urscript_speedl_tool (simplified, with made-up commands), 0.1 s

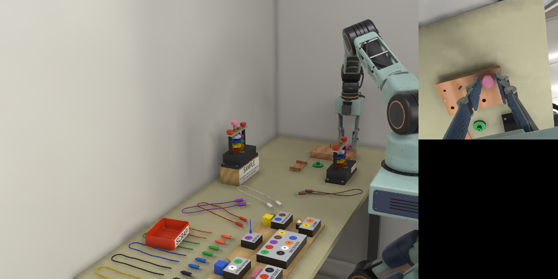R 516 638 1847, 0 100 1, 86 1 -51, 34. Base. Camera 1358, -1 31 95, 100 5 0

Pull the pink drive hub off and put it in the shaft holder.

speedl(in_tool([0.002, 0.004, -0.010, 0.00, 0.00, 0.00]), a=5)
rq_move(184)
set_base([0.000, 0.000, 0.00])
